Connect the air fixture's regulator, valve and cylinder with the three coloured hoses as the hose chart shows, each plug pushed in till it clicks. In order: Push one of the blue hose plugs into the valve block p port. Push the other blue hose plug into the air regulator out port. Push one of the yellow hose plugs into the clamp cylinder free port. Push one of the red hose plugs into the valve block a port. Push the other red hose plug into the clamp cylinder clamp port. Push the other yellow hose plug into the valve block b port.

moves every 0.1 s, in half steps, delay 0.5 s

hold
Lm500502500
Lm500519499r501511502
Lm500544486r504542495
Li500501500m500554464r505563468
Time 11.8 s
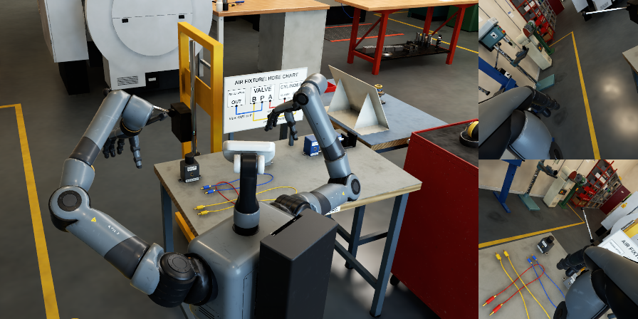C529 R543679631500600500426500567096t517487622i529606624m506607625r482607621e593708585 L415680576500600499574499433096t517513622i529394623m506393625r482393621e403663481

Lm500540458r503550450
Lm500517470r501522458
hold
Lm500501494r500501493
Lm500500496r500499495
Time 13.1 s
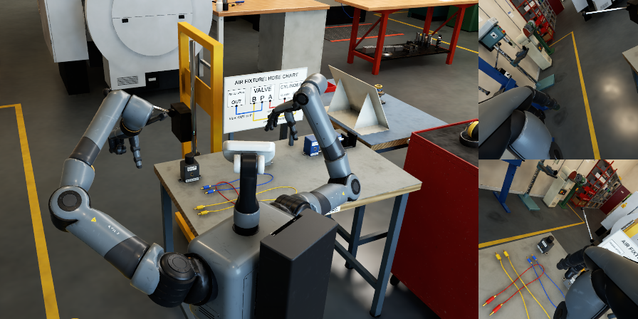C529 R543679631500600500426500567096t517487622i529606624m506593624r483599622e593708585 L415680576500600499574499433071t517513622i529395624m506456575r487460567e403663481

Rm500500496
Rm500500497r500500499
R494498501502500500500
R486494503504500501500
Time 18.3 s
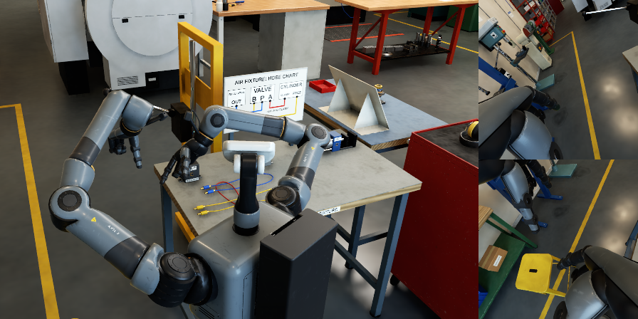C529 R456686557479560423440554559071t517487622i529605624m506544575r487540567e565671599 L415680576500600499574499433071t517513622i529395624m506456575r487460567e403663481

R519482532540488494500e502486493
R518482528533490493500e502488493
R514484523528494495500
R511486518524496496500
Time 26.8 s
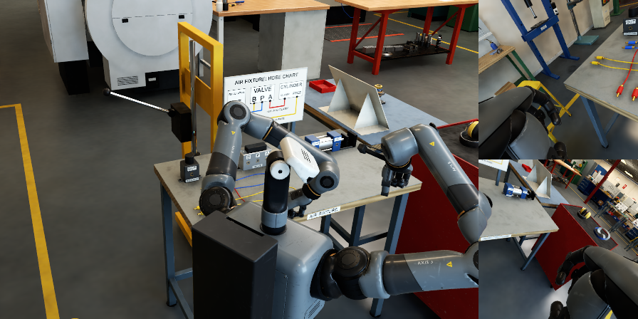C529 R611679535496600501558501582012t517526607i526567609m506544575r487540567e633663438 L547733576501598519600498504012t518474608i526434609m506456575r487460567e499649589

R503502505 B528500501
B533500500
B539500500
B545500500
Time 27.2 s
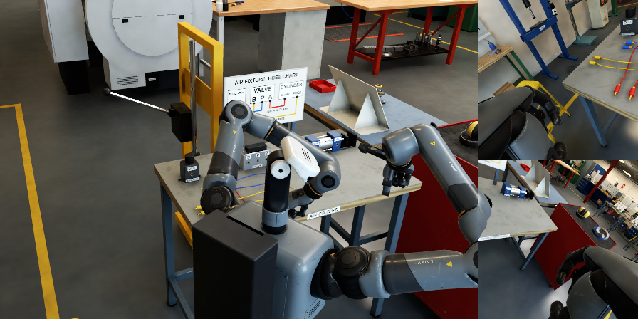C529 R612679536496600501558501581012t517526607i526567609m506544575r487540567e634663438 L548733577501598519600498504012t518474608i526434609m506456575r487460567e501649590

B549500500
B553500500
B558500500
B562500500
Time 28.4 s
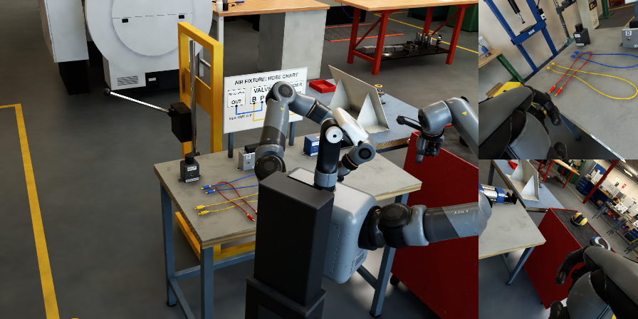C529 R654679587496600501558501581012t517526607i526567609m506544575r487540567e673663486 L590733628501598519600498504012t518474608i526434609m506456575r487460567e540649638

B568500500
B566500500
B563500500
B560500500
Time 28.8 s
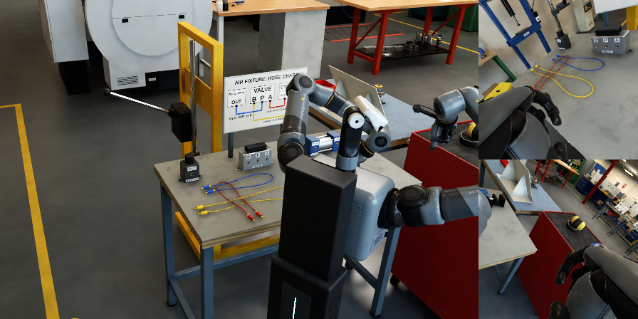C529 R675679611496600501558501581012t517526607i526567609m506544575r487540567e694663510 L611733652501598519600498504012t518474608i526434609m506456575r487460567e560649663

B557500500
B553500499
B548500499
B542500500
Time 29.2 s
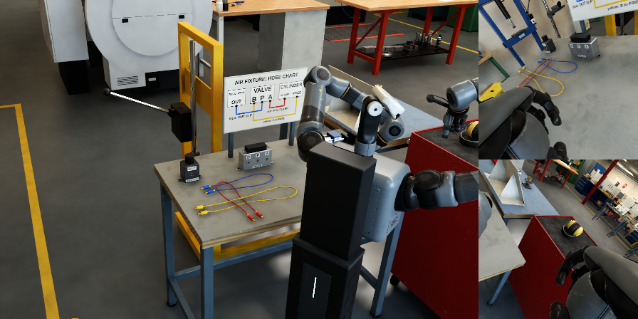C529 R694679634496600501558502581012t517526607i526567609m506544575r487540567e713663534 L630733675501598519600498504012t518474608i526434609m506456575r487460567e580649686

B537500500
B532500500
B525500500
B519500500
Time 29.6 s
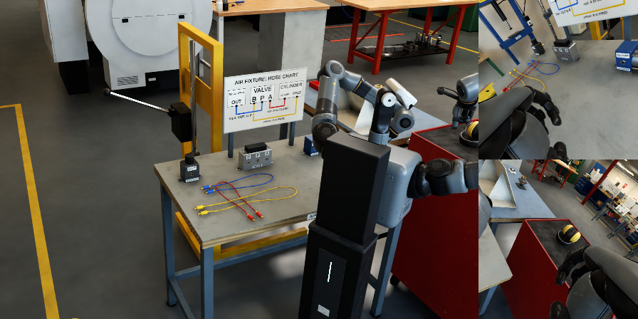C529 R710680654496600501558502581012t517526607i526567609m506544575r487540567e729663553 L646733695501598519600498504012t518474608i526434609m506456575r487460567e596649706

B513500500
B506500500
B501500503
B500500511
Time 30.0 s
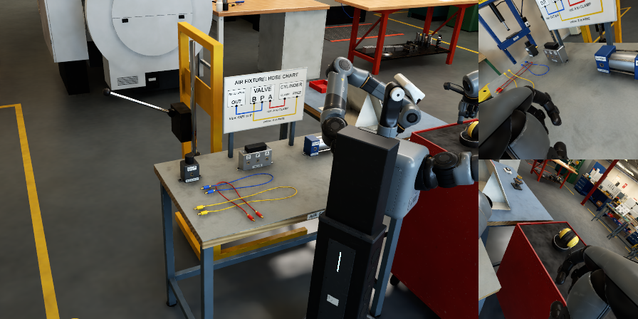C529 R720679666496600501558502581012t517526607i526567609m506544575r487540567e740663567 L656733707501598519600498504012t518474608i526434609m506456575r487460567e607649719

B500500523
R499500504 L499500502 B500500535
L497502505 B500500545
B500500553
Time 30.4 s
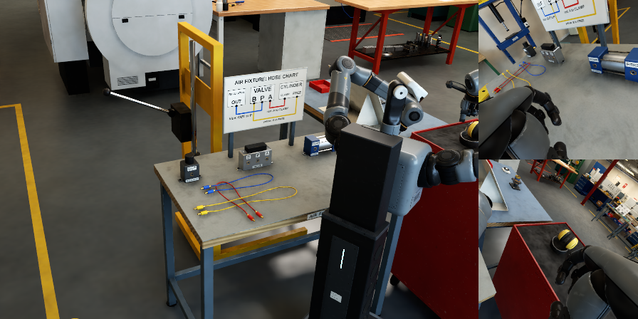C529 R723680669496600501558502581012t517526607i526567609m506544575r487540567e744663571 L659733710501598519600498504012t518474608i526434609m506456575r487460567e611649724

B500500560
B500500566
B500500572
R499500502 L498500500 B500500576
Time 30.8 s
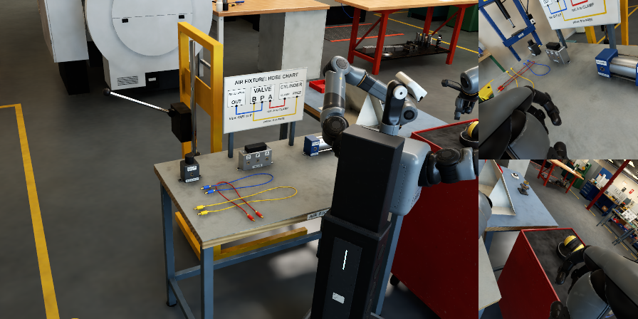C529 R718679676496600501552501586012t517526607i526567609m506544575r487540567e746663578 L651733712499598519599498511012t518474608i526434609m506456575r487460567e605649722

R497500503500498498500 B500500578
B500500578
R500498498500500500500 B500500577
B500500574
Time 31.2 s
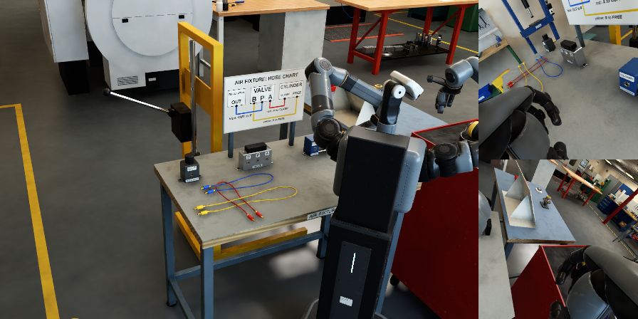C529 R705679692496600500535501594012t517526607i526567609m506544575r487540567e751662600 L632733715496598518595498530012t518474608i526434609m506456575r487460567e585649716

B500500570
B500500564
B500500557
B500500548
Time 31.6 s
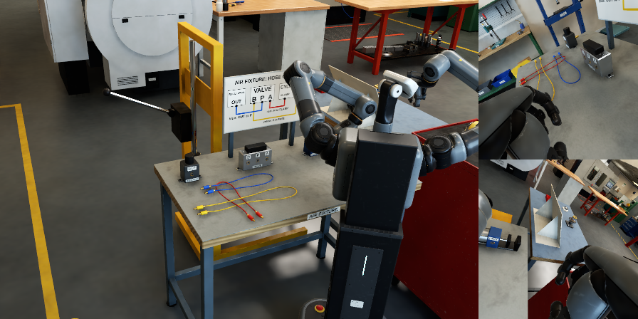C529 R684679708497600499511502599012t517526607i526567609m506544575r487540567e751662630 L608733713492598517586498552012t518474608i526434609m506456575r487460567e563649703

B500500538
R504500499 B500500528
L502498501 B500500517
R504500499 L504500501
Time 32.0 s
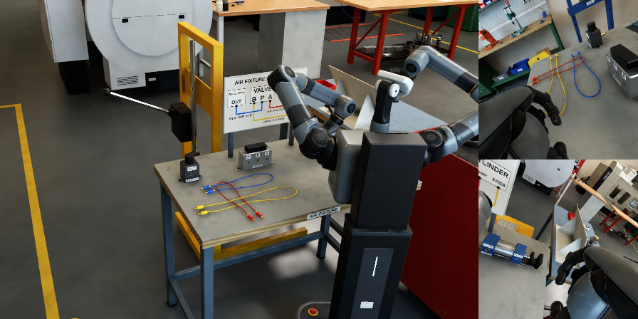C529 R664679718497600498490502599012t517526607i526567609m506544575r487540567e745662656 L588733706489598515573498568012t518474608i526434609m506456575r487460567e545649687

hold
L502500500
hold
hold
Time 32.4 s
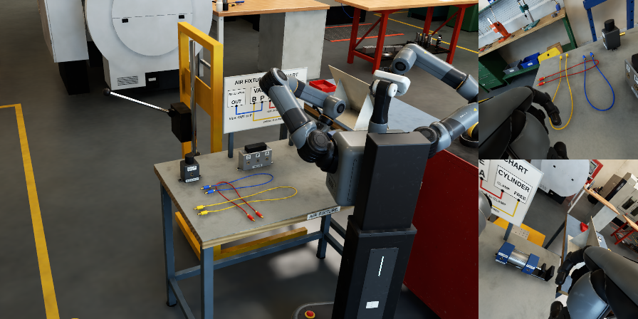C529 R652679721497600498479502598012t517526607i526567609m506544575r487540567e739662670 L578733701487598513565498576012t518474608i526434609m506456575r487460567e537649676

hold
L489502497500494500500
L474506494500486500500
L449510488500476500500
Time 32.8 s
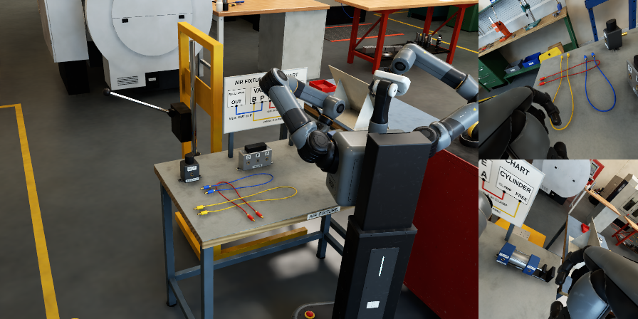C529 R652679721497600498479501598012t517526607i526567609m506544575r487540567e739663671 L579733701487598513565498576012t518474608i526434609m506456575r487460567e536649676

L425514482500464500500
L401520478500454500500
L386522474500446500500e423528427
L379524471500442500500e427532416
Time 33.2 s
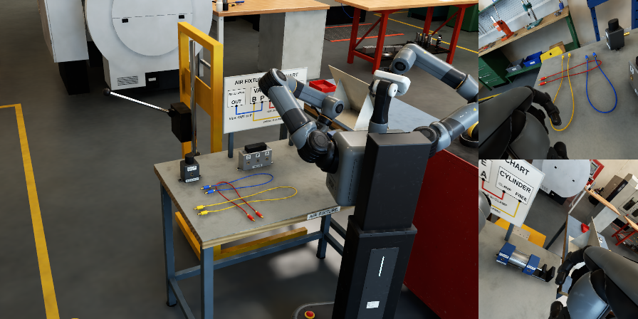C529 R653679721497600498479502598012t517526607i526567609m506544575r487540567e739663671 L577733701486598513562498578012t518474608i526434609m506456575r487460567e536649675

L380524473500440500500e430550413
L380524473500440500500e435564409
L377524470498440500500e450560412
L375524470499440502500e467546420
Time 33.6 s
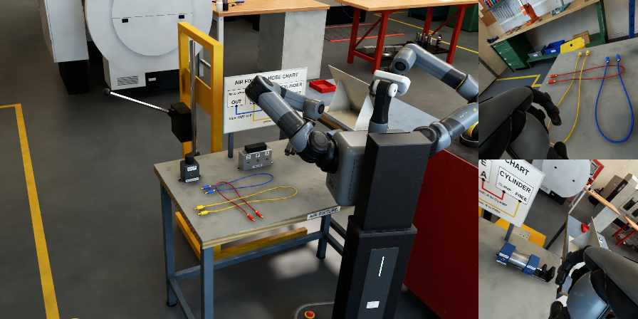C529 R652679721497600498479502598012t517526607i526567609m506544575r487540567e739663671 L559737696483598508536498593012t518474608i526434609m506456575r487460567e523654666

L377522472499442502500e478540431
L378522474500442502500
L378524474500440502500
L378524474500440500500
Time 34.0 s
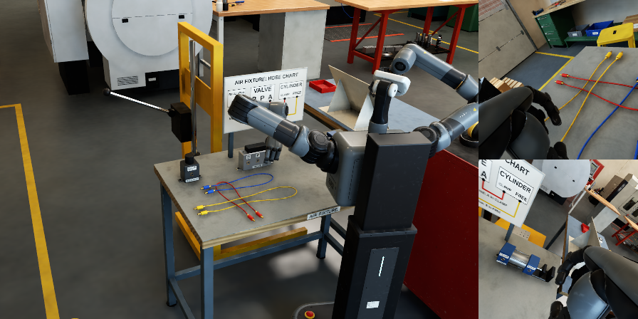C529 R652679721497600498479501598012t517526607i526567609m506544575r487540567e739663671 L532742689482598500491498600012t518474608i526434609m506456575r487460567e507664646

L380524475500444500500
L400530482500456502500
L427536490500468502500
L459534500500484502500
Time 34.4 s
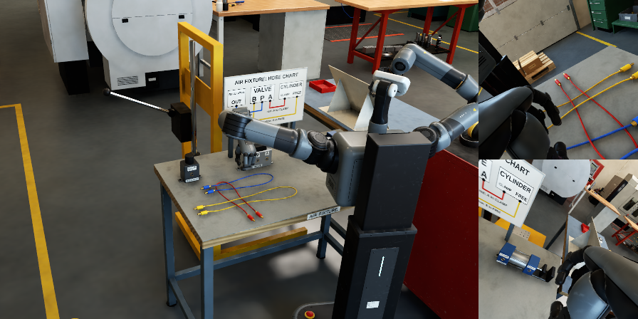C529 R652679721497600498479501598012t517526607i526567609m506544575r487540567e739663671 L505748682484598492448498585012t518474608i526434609m506456575r487460567e502674630

L483528506500496502500
L498516507
hold
hold
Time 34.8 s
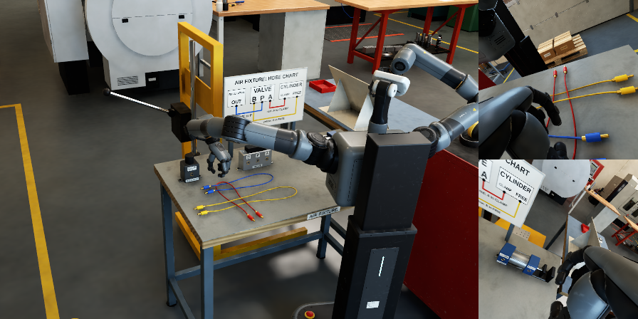C529 R652679721497600498479501598012t517526607i526567609m506544575r487540567e739663671 L482754676489598486419499559012t518474608i526434609m506456575r487460567e501676628

L500498500
hold
hold
L499508504
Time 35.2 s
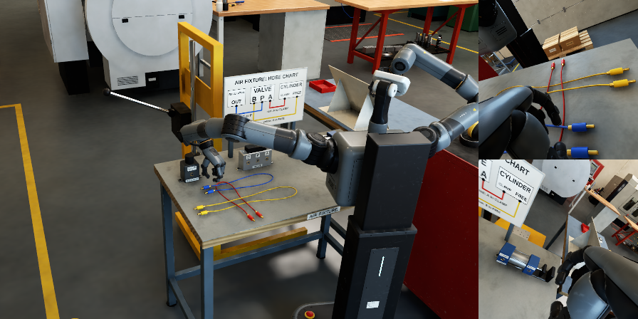C529 R652679721497600498479502598012t517526607i526567609m506544575r487540567e739663671 L478759677489598485417499555012t518474608i526434609m506456575r487460567e501677633

L500516508
L499528513500502500500e498514515
L498538515
L498540509
L501532506
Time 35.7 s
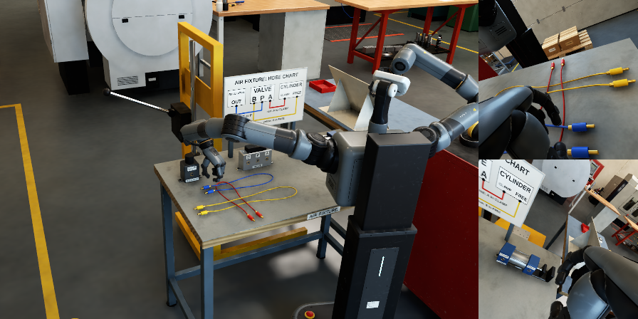C529 R652679721497600498479502598012t517526607i526567609m506544575r487540567e739663671 L478759677488598485417499555012t518474608i526434609m506456575r487460567e501677633

L500522500
L500514500
hold
hold
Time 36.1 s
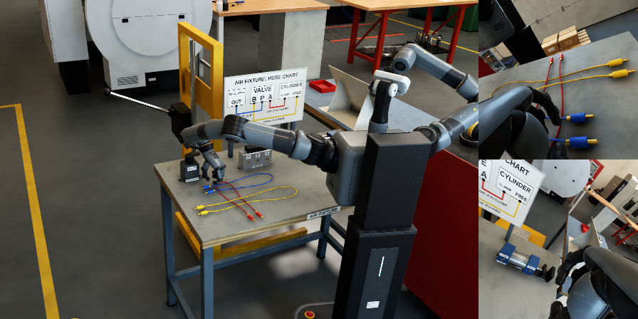C529 R652679721497600498479501598012t517526607i526567609m506544575r487540567e739662671 L477765679488598485417499556012t518474608i526434609m506456575r487460567e501680637

hold
hold
Lt499500500
L500500498
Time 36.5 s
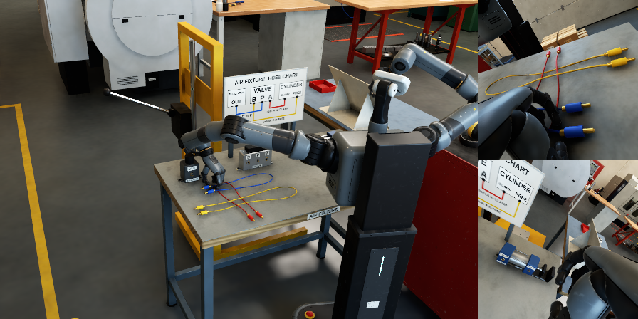C529 R652679721497600498479501598012t517526607i526567609m506544575r487540567e739662671 L477770680488598485417499556012t518474608i526434609m506456575r487460567e501682640

L495500497500498500500i500499500
L491500496
L493500496500498500500
L495500497t501496500i500504500
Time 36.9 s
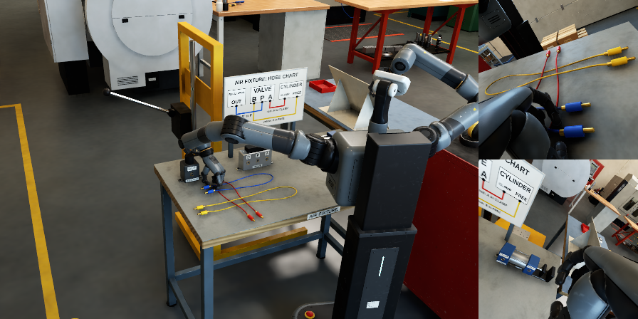C529 R652679721497600498479501598012t517526607i526567609m506544575r487540567e739662671 L477771680488598485417498556012t518474608i526434609m506456575r487460567e501682640

L497500497500498500500t501495500i500505500
Li499505500
Lt500498500i500505500
Li500505500
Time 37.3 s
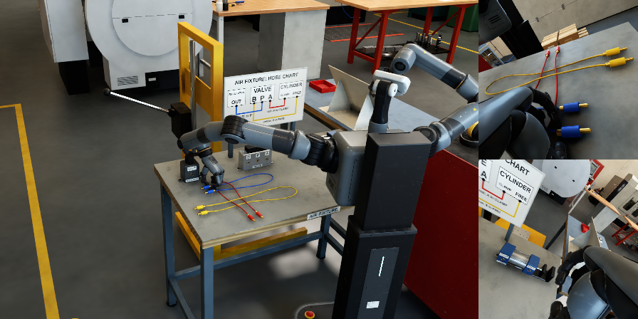C529 R652679721497600498479502598012t517526607i526567609m506544575r487540567e739662671 L476771679488598485417498555013t517474608i526433609m506456575r487460567e500682640

Lt500499500i500505500
Lt500498500i500505500
Lt500497500i500505500
Lt500500499i500501499
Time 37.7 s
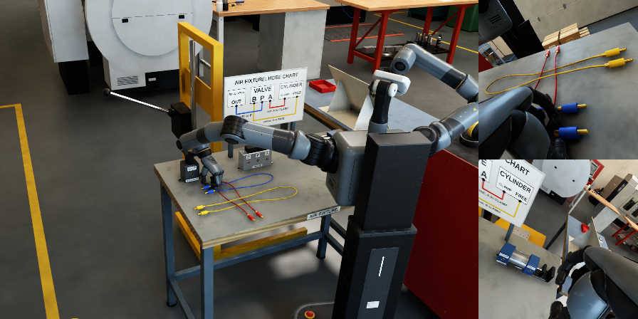C529 R652679721497600498479502598012t517526607i526567609m506544575r487540567e739662671 L476771679489598485416498554006t518469608i525438609m506456575r487460567e500682639

Lt500498498i500502497m500500498r500500498
Lt500497498i500502497m500500497r500500497
Lt500497499i500503499m500500497r500500497
L500496500i500502500m500500497r500500497
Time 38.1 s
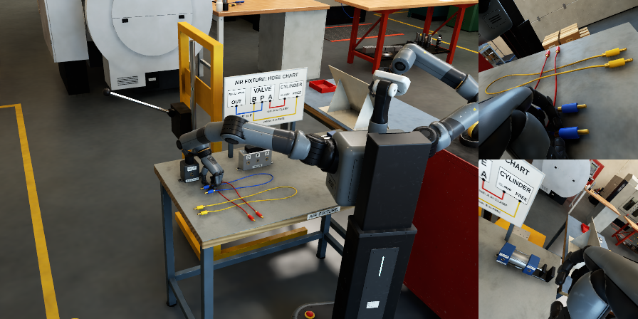C529 R652679721497600498479501598012t517526607i526567609m506544575r487540567e739662671 L476770679489598485416498554001t518468608i525444609m506456575r487460567e500682639

L500486498500502502500t501498500m500500497r500500497
L502472493500506502500i500503499m500500497r500500497
L507450488500512500500t501497500m500500497r500499498
L515434488500520500500r500499498
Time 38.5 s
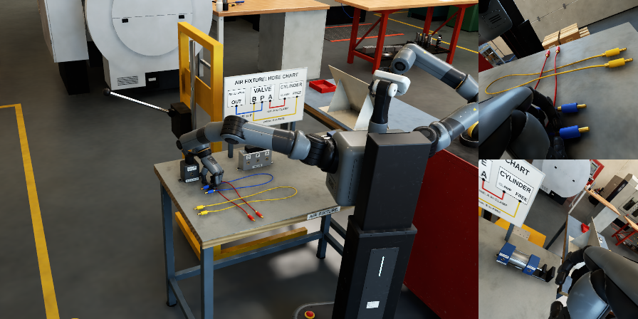C529 R652679721497600498479502598012t517526607i526567609m506544575r487540567e739662671 L476771679489598485416498554000t517467606i525445607m506456573r487460564e500682639

L534430495500534500500t501496499i500503499m500500498
L553440505500548502500t501496498i500504498m500500498r500499498
L566458514500554502500t501495498i500505498m500500497
L572476523499556502500i500505497r500499498
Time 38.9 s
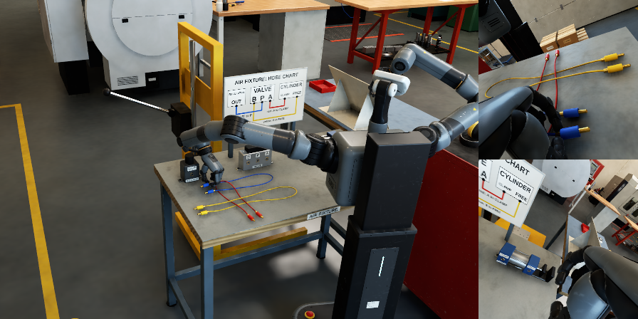C529 R652679721497600498479502598012t517526607i526567609m506544575r487540567e739662671 L476766678487598486418498557000t517467607i525446608m506456569r487459561e500681637

L573486527500556502500t501494498i500506497
L575492526500558502500m500499499
L574498524500558502500r500500499
L574502524502556501500t501493497i499507496
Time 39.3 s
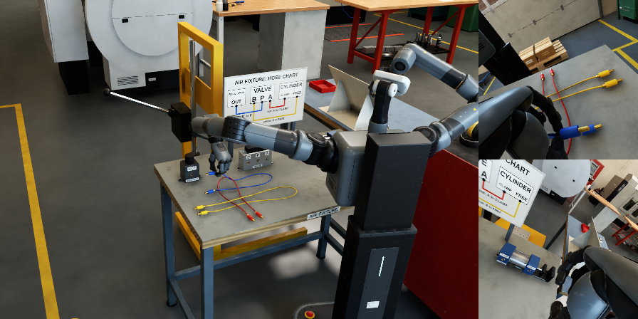C529 R652679721497600498479502598012t517526607i526567609m506544575r487540567e739662671 L484752678483598492438496578000t517466607i525446609m506456566r487458559e501677628

L572506525502556500500
L572510525502556500500
L572514525504556499500e508488539
L573516527504556499500
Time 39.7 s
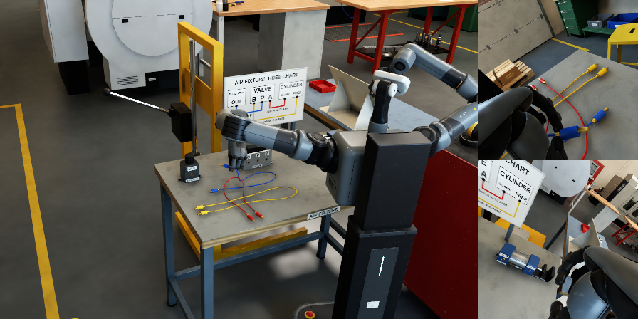C529 R652679721497600498479502598012t517526607i526567609m506544575r487540567e739662671 L501750684480598501478495597000t517466607i525447609m506455564r486457557e502675629

L572518525502558500500
L570522523502556500500
L562522523504550499500
L550518518504540499500
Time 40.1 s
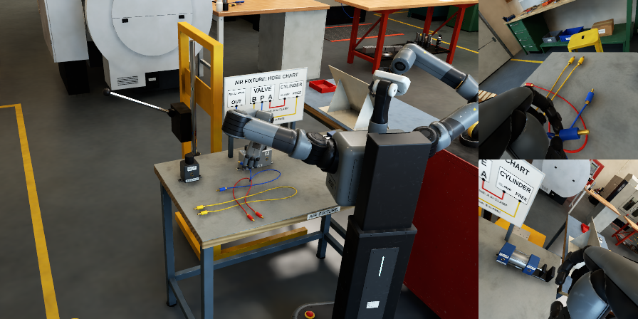C529 R652679721497600498479502598012t517526607i526567609m506544575r487540567e739662671 L517751690482598511522493597000t516465607i524447609m506455564r486457556e502674635

L534512512501528498500
L520506507500516498500
L509502502500506500500
hold
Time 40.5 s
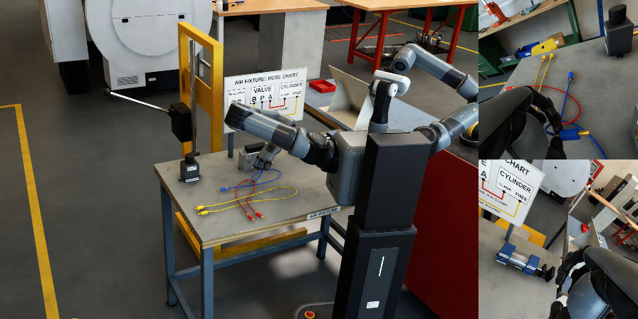C529 R652679721497600498479502598012t517526607i526567609m506544575r487540567e739662671 L533756696489597520561491579000t516465607i524447609m506455564r486457556e504672646

hold
L496504509500496498500
L491510521498490499500
L483516537495484497500
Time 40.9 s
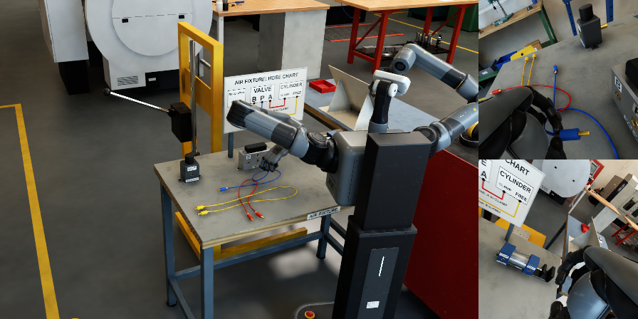C529 R652679721497600498479501598012t517526607i526567609m506544575r487540567e739662671 L539758699493597522574490566000t516465607i524447609m506455564r486457556e506672652

L478520551493480498500
L478516549495484497500
L483506537
L489500521
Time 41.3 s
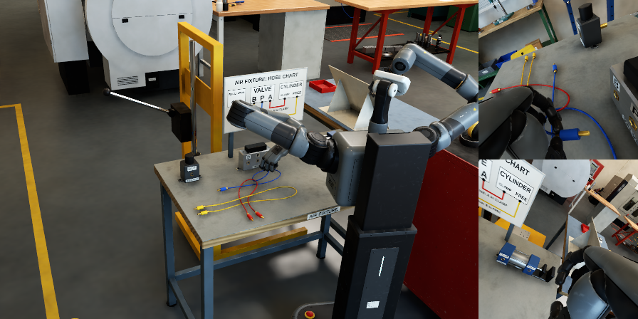C529 R652679721497600498479501598012t517526607i526567609m506544575r487540567e739663671 L539759700494597522572490568000t516465607i524447609m506455564r486457556e506673653

L495498512
L496498509
L496500509
L496500509
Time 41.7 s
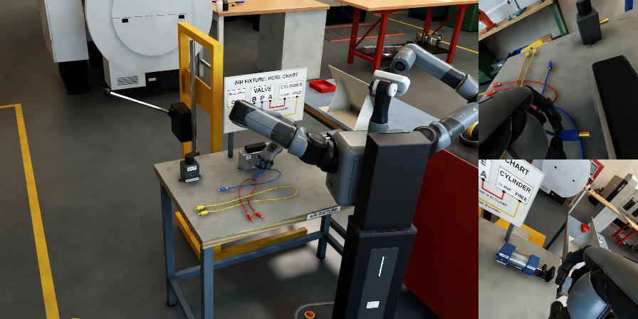C529 R652679721497600498479502598012t517526607i526567609m506544575r487540567e739663671 L534763710493598517564492577000t516465607i524447609m506455564r486457556e508675660

L497498511e506494507
L495498514
L495498514
hold
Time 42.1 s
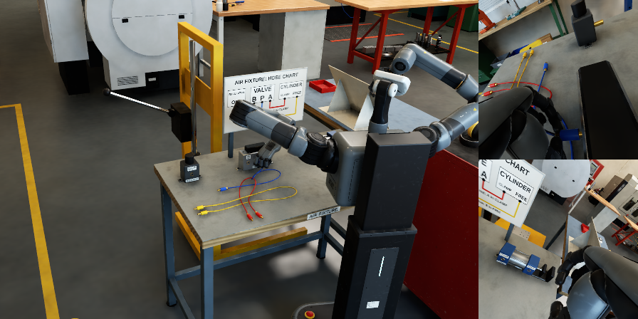C529 R652679721497600498479501598012t517526607i526567609m506544575r487540567e739663671 L533762713493598517564491577000t516465607i524447609m506455564r486457556e509675662

hold
hold
L495500512t503491496i499510494
L494500516t503489495i499511493
